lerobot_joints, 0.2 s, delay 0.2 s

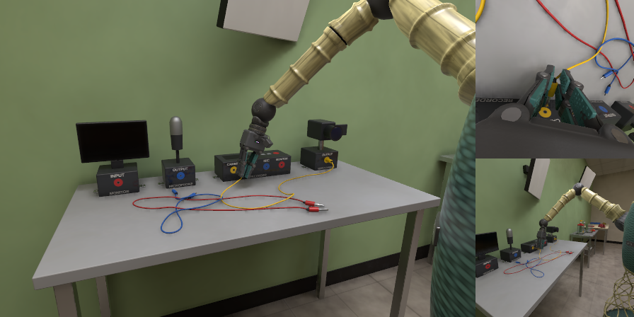R joints 138 32 7 100 -16 -34 26, 778 -349 61, 15 30 -94, 49 80 34, 14. Torso joints 548. Base. Camera 209 443 372, 58 -77 -26, -80 -60 0
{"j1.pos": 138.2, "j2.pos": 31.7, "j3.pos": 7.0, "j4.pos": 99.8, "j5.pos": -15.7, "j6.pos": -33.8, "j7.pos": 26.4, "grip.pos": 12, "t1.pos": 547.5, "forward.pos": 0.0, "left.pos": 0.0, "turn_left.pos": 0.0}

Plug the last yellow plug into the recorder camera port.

{"j1.pos": 137.6, "j2.pos": 32.4, "j3.pos": 7.3, "j4.pos": 99.1, "j5.pos": -15.1, "j6.pos": -34.2, "j7.pos": 26.5, "grip.pos": 0, "t1.pos": 547.5, "forward.pos": 0.0, "left.pos": 0.0, "turn_left.pos": 0.0}
